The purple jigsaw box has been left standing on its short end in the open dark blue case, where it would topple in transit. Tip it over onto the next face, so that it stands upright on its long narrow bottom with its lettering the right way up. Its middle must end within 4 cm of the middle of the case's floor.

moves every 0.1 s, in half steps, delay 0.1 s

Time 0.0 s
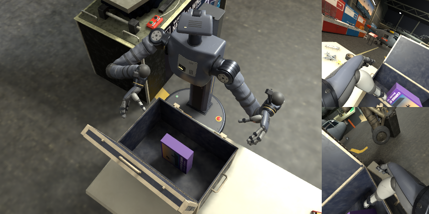C559 R452835443526542413405527485096t515488623i521606624m504606625r487607622l472604602e415856529 L586820407410537476482518597096t515512623i521394624m504394625r487393622l472396602e625885464

hold
R500498500 L500498500
R500492500e500492500 L500492500e500492500
R500484500e500484500 L500484500e500484500
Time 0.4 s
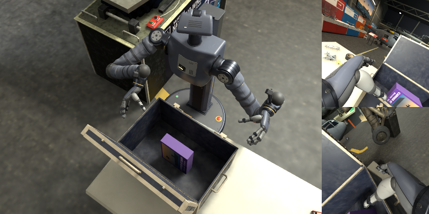C559 R452835443526542413405527485096t515488623i521606624m504606625r487607622l472604602e415856529 L586820407410537476482518597096t515512623i521394624m504394625r487393622l472396602e625884464

R500478502e500478502 L500476502e500478502
R500472502e500470502 L500470502e500472502
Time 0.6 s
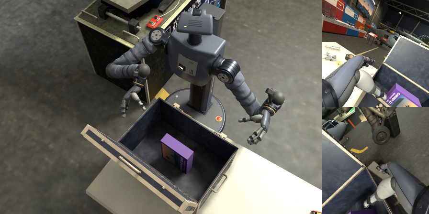C559 R452832443526542413405527485096t515488623i521606624m504606625r487607622l472604602e415853529 L586817407410537476482518597096t515512623i521394624m504394625r487393622l472396602e625882464

R500464500e500464500 L500464500e498464500
R500456500e500458498 L500458500e500458498
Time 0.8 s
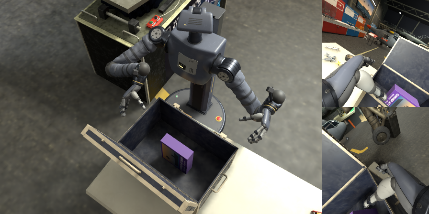C559 R452829443526542413405527485096t515488623i521606624m504606625r487607622l472604602e415849529 L586814407410537476482518597096t515512623i521394624m504394625r487393622l472396602e625878464

R500450500e501454496 L500452500e505452497
R500448500e501452496 L500448500e505450495
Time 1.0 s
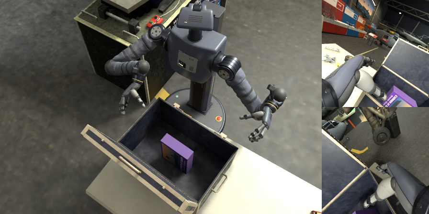C559 R452824443526542413405527485096t515488623i521606624m504606625r487607622l472604602e415844528 L586809407410537476482518597096t515512623i521394624m504394625r487393622l472396602e625872464

R500452500e500454498 L500452500e503452496
R500458500e500458500 L500458500e500458500
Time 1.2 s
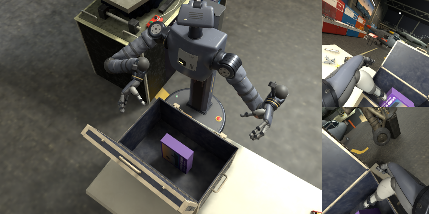C559 R452818443526542413405527485096t515488623i521606624m504606625r487607622l472604602e415839528 L586803407410537476482518597096t515512623i521394624m504394625r487393622l472396602e626867463

R500460500e500460500 L500460500e500460502
R500460500e500460500 L500460500e500460500
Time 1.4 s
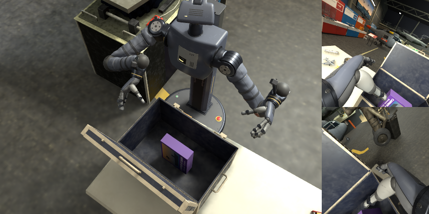C559 R452814443526542413405527485096t515488623i521606624m504606625r487607622l472604602e415835528 L586798407410537476482518597096t515512623i521394624m504394625r487393622l472396602e626862464

R500462502e500462502 L500462502e498462500
R500460502e500462500 L500460502e500460500
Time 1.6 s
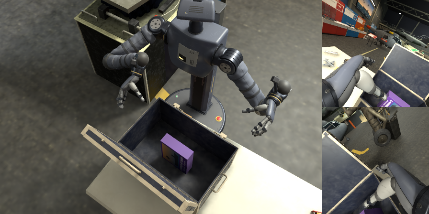C559 R452809443526542413405527485096t515488623i521606624m504606625r487607622l472604602e415830528 L586794407410537476482518597096t515512623i521394624m504394625r487393622l472396602e626858463

R500460500e500460500 L500460500e500460500
R500462500e500460500 L500462500e498462502
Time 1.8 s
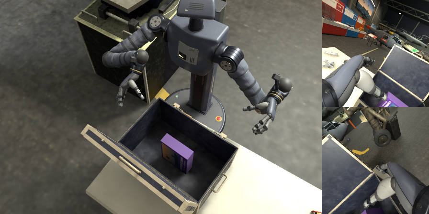C559 R452805443526542413405527485096t515488623i521606624m504606625r487607622l472604602e415826528 L586790407410537476482518597096t515512623i521394624m504394625r487393622l472396602e626854463

R500458500e500460500 L500460500e500460500
R500458500e500460500 L500458500e500458500
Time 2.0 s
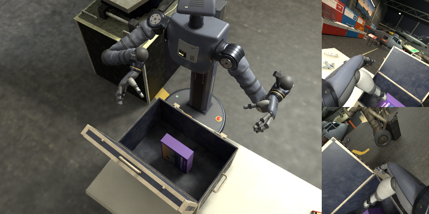C559 R452801443526542413405527485096t515488623i521606624m504606625r487607622l472604602e415821528 L586785407410537476482518597096t515512623i521394624m504394625r487393622l472396602e626849463

R500456500e500458500 L500456500e500456498
R500460500e500458500 L500458500e500458500
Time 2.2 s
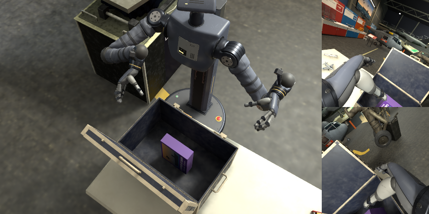C559 R452796443526542413405527485096t515488623i521606624m504606625r487607622l472604602e415817528 L586781407410537476482518597096t515512623i521394624m504394625r487393622l472396602e626845463

R500460500e500460502 L500460500e500460502
R500458500e500458500 L500458500e500458500
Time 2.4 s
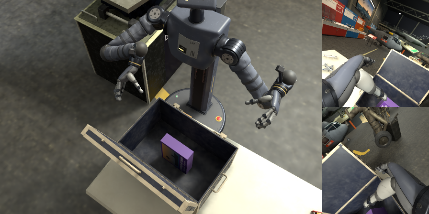C559 R452791443526542413405527485096t515488623i521606624m504606625r487607622l472604602e415812528 L586776407410537476482518597096t515512623i521394624m504394625r487393622l472396602e626840463

R500458502e500458500 L500458502e500460500
R500460502e500460502 L500460502e498462500
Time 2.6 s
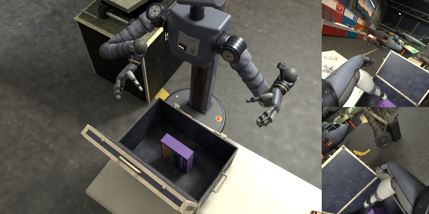C559 R452786443526542413405527485096t515488623i521606624m504606625r487607622l472604602e415808528 L586771407410537476482518597096t515512623i521394624m504394625r487393622l472396602e626836463

R500460500e500460500 L500460500e500460500
R500460500e500460500 L500460500e500460500
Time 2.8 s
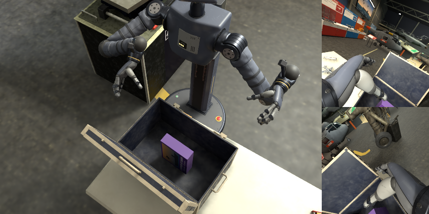C559 R452782443526542413405527485096t515488623i521606624m504606625r487607622l472604602e415803528 L586767407410537476482518597096t515512623i521394624m504394625r487393622l472396602e626831463

R500458500e500460500 L500460500e500460500
R500460500e500460502 L500460500e498460502
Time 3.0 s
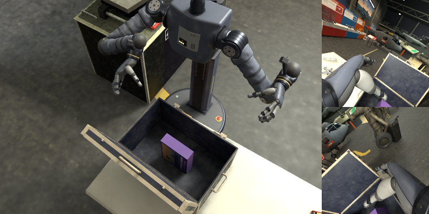C559 R452778443526542413405527485096t515488623i521606624m504606625r487607622l472604602e415799528 L586763407410537476482518597096t515512623i521394624m504394625r487393622l472396602e626827463

R500458500e500458500 L500456500e500458500
R500458500e500458500 L500458502e500458500
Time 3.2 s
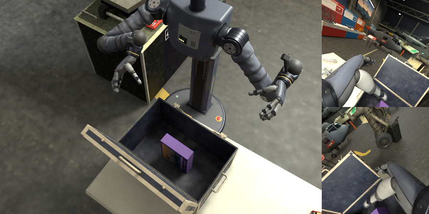C559 R452773443526542413405527485096t515488623i521606624m504606625r487607622l472604602e415794528 L587758407410537476482518597096t515512623i521394624m504394625r487393622l472396602e626822463

R500460500e500460500 L500460502e500460502
R500460500e500460502 L500460500e500460502
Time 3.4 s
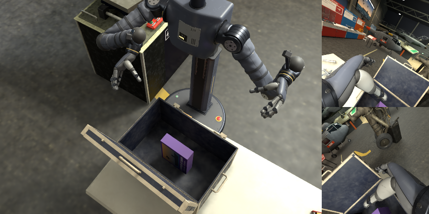C559 R452769443526542413405527485096t515488623i521606624m504606625r487607622l472604602e415790528 L586754407410537476482518597096t515512623i521394624m504394625r487393622l472396602e626818464

R500458502e500458500 L500456500e500458498
R500458502e500460500 L500458500e500460500
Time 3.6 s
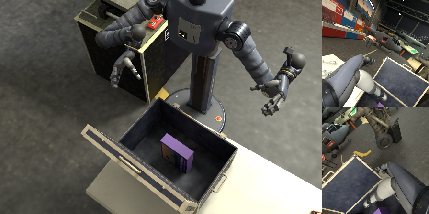C559 R452764443526542413405527485096t515488623i521606624m504606625r487607622l472604602e415785528 L586749407410537476482518597096t515512623i521394624m504394625r487393622l472396602e626813463

R500458500e500460500 L500460500e500460500
R500460500e500460500 L500460500e500460500
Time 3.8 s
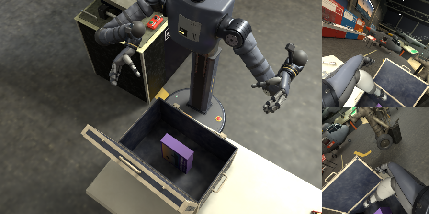C559 R452760443526542413405527485096t515488623i521606624m504606625r487607622l472604602e415781528 L586745407410537476482518597096t515512623i521394624m504394625r487393622l472396602e626809464

R500462500e500460502 L500462500e498462502
R500466500e499464504 L500466500e495466505
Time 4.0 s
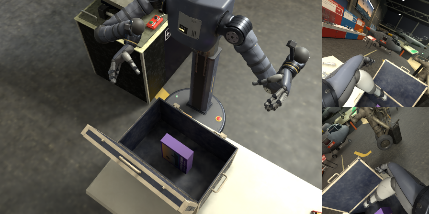C559 R452755443526542413405527485096t515488623i521606624m504606625r487607622l472604602e415776528 L587740407410537476482518597096t515512623i521394624m504394625r487393622l472396602e626804464

R500474500e499468506 L500474500e493472507
R500482502e499478504 L500482502e495480503
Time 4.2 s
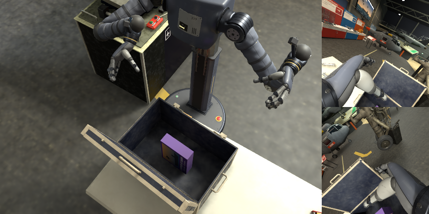C559 R452752443526542413405527485096t515488623i521606624m504606625r487607622l472604602e415773529 L587737407410537476482518597096t515512623i521394624m504394625r487393622l472396602e625801464

R500490502e500488502 L498488502e500488500
hold
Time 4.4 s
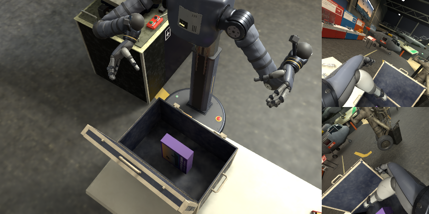C559 R452750443526542413405527485096t515488623i521606624m504606625r487607622l472604602e415772529 L586735407410537476482518597096t515512623i521394624m504394625r487393622l472396602e625800465

R500498498
hold
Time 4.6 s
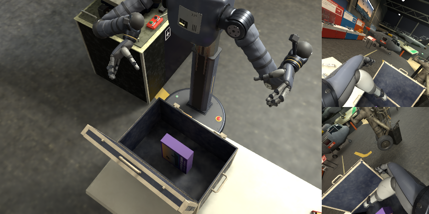C559 R452750443526542413405527485096t515488623i521606624m504606625r487607622l472604602e415771529 L586735407410537476482518597096t515512623i521394624m504394625r487393622l472396602e625800465

hold
hold
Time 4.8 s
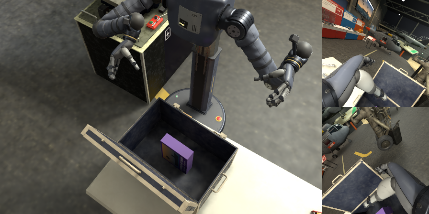C559 R452750443526542413405527485096t515488623i521606624m504606625r487607622l472604602e415771529 L586735407410537476482518597096t515512623i521394624m504394625r487393622l472396602e625800464

L484516497497502491500
L465536494497504481500
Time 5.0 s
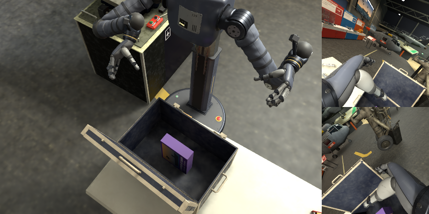C559 R452750443526542413405527485096t515488623i521606624m504606625r487607622l472604602e415771529 L585736407411539476483520596096t515512623i521394624m504394625r487393622l472396602e625800465

L448554493497508471500
L439566492494510466500
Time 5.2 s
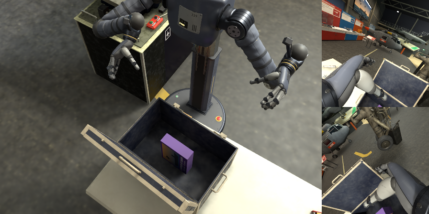C559 R452750443526542413405527485096t515488623i521606624m504606625r487607622l472604602e415771529 L580743406415548478487522597096t515512623i521394624m504394625r487393622l472396602e624801467

L433570491494510464500
L432570493494508462500
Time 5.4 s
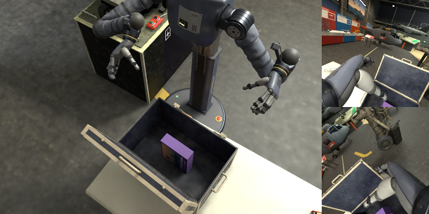C559 R452750443526542413405527485096t515488623i521606624m504606625r487607622l472604602e415771529 L573751405421558480494526596096t515512623i521394624m504394625r487393622l472396602e624803469

L434570495494508462500
L434570495494510464500
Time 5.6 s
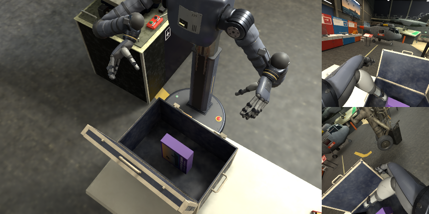C559 R452750443526542413405527485096t515488623i521606624m504606625r487607622l472604602e415771529 L566759404430569481501528596096t515512623i521394624m504394625r487393622l472396602e626802470

L432570496494510464500
L432570496494508464500
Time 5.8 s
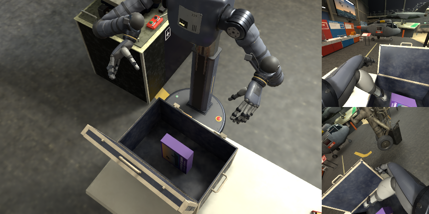C559 R452750443526542413405527485096t515488623i521606624m504606625r487607622l472604602e415771529 L559767404439577482509530595096t515512623i521394624m504394625r487393622l472396602e627801470

L431570498494508464500
L431572500494510464500
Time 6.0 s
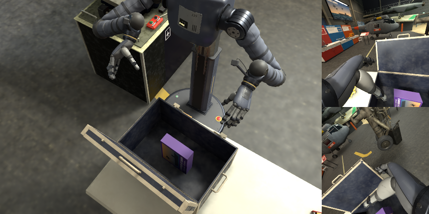C559 R452750443526542413405527485096t515488623i521606624m504606625r487607622l472604602e415771529 L551775404450584482516530594096t515512623i521394624m504394625r487393622l472396602e628799467

L431572502494510464500
L430572504494508464500
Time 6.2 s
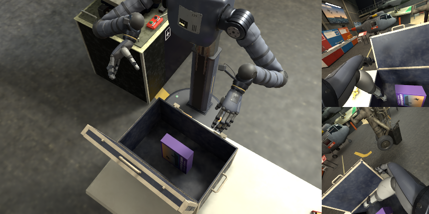C559 R452750443526542413405527485096t515488623i521606624m504606625r487607622l472604602e415771529 L544784404461590481524530592096t515512623i521394624m504394625r487393622l472396602e628796463

L430572506494510464500e460496449
L428574508494510462500
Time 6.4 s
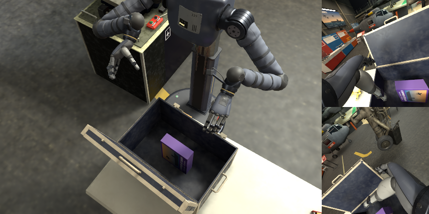C559 R452750443526542413405527485096t515488623i521606624m504606625r487607622l472604602e415771529 L537792404473594480531528591096t515512623i521394624m504394625r487393622l472396602e624796457

L427574510494510462500
L429574512494510464500
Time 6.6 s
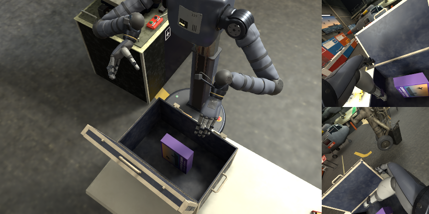C559 R452750443526542413405527485096t515488623i521606624m504606625r487607622l472604602e415771529 L530800405486597479538525589096t515512623i521394624m504394625r487393622l472396602e616797452

L428574516494510464500
L428574518494510464500
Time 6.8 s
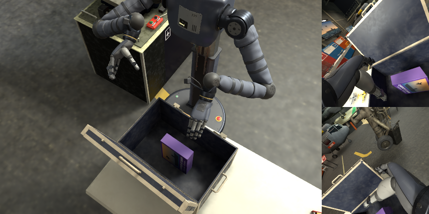C559 R452750443526542413405527485096t515488623i521606624m504606625r487607622l472604602e415771529 L523808406499597477544522587096t515512623i521394624m504394625r487393622l472396602e607801450

L428574518494510464500
L428576518494510464500
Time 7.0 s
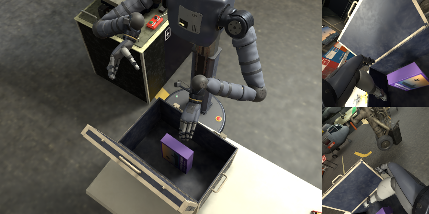C559 R452750443526542413405527485096t515488623i521606624m504606625r487607622l472604602e415771529 L515816408511596474550517585096t515512623i521394624m504394625r487393622l472396602e597804448

L428576518494510464500
L430574519494510464500
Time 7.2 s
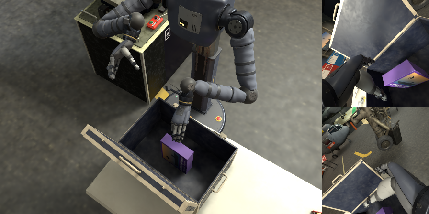C559 R452750443526542413405527485096t515488623i521606624m504606625r487607622l472604602e415771529 L508825410523593471555512583096t515512623i521394624m504394625r487393622l472396602e587806448

L436568518496508467500
L444560517495508471500
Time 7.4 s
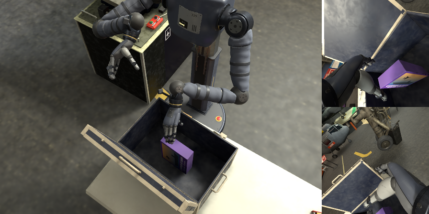C559 R452750443526542413405527485096t515488623i521606624m504606625r487607622l472604602e415771529 L501832412534589469559506581096t515512623i521394624m504394625r487393622l472396602e578807449

L457548515495506479500
L470534511498504486500
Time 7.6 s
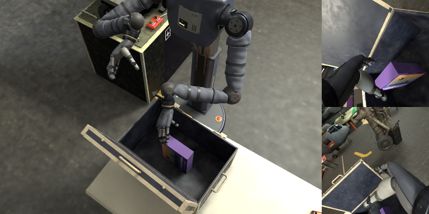C559 R452750443526542413405527485096t515488623i521606624m504606625r487607622l472604602e415771529 L496838413541584466561502579096t515512623i521394624m504394625r487393622l472396602e571808450

L485518506499504492500
hold
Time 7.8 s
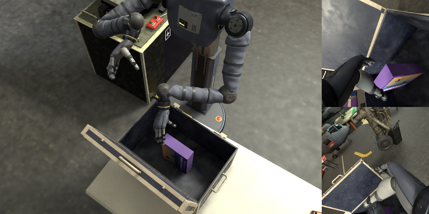C559 R452750443526542413405527485096t515488623i521606624m504606625r487607622l472604602e415771529 L494840414544583465562500578096t515512623i521394624m504394625r487393622l472396602e568808451

hold
hold
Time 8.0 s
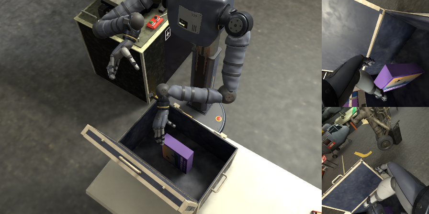C559 R452750443526542413405527485096t515488623i521606624m504606625r487607622l472604602e415771529 L494840414544583465563500578096t515512623i521394624m504394625r487393622l472396602e568808451

L498534500500498502500t500496501i500504501m500504500r500504500l500503502
L498566500500496502500t500492501i500509501m500506500r500507500l500505503e502510513
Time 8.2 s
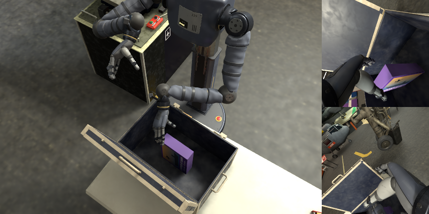C559 R452750443526542413405527485096t515488623i521606624m504606625r487607622l472604602e415771529 L494843414544583465562500578096t515511623i521396625m504395625r487394622l472396603e568809452

L502576498t500486503i500508502m500506500r500507500
L505568497t500496500i500503500m500503500r500502500l500502501
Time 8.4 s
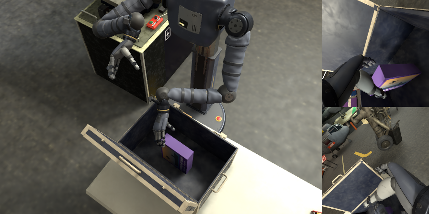C559 R452750443526542413405527485096t515488623i521606624m504606625r487607622l472604602e415771529 L494851414544583466561500579088t515503625i521402626m504399625r488400622l472400605e569810453

L505556497t500498500i500502500m500505500r500504500l500503502
L505536497t500488501i500506501
